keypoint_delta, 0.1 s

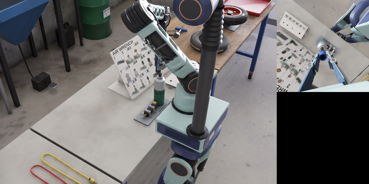R 93 935 1374, -1 100 0, 28 0 -96, 27. Base. Camera 2029, -1 63 78, 100 1 0

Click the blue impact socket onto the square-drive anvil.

R508503504509500474494500526
